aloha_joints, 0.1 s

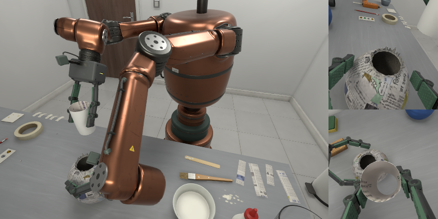R joints 94 13 -54 59 -114 74 21, 687 230 250, 40 35 -85, 65 -76 0, 56. L joints 99 22 136 60 -60 -102 55, 713 332 130, 39 -78 -50, -90 -45 0, 119. Torso joints 335. Camera 669 713 590, -42 -69 -59, -86 51 1
[1.731, 0.376, 2.378, 1.048, -1.039, -1.779, 0.957, 0.87, 1.644, 0.228, -0.950, 1.027, -1.989, 1.295, 0.371, 0.41, 0.335]

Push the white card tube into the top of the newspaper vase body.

[1.731, 0.375, 2.378, 1.050, -1.040, -1.780, 0.957, 0.86, 1.649, 0.216, -0.949, 1.006, -1.990, 1.291, 0.363, 0.37, 0.335]
